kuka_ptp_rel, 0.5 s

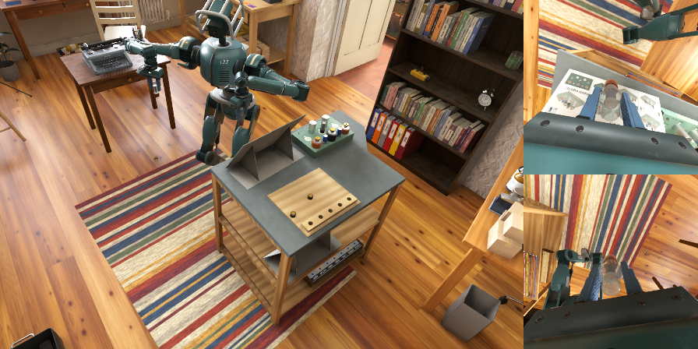R joints 96 71 -73 131 -74 105 -125, 319 -269 243, -1 0 -100, 12 -99 0, 36. L joints 101 71 -81 130 -74 103 133, 324 271 241, 0 0 -100, -95 31 0, 36. Torso joints 354. Base. Camera 1638 931 1282, -66 -26 -70, -42 91 5

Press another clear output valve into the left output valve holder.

R: PTP_REL {A1 -0.03, A2 -0.06, A3 -0.03, A4 -0.08, A5 -0.04, A6 0.00, A7 -0.02}
R: GRIP(28.5)
L: PTP_REL {A1 -0.04, A2 -0.03, A3 -0.03, A4 -0.08, A5 -0.04, A6 -0.01, A7 -0.05}
L: GRIP(28.5)
SET_base({forward -142.2, left 75.6, turn_left -3.08})
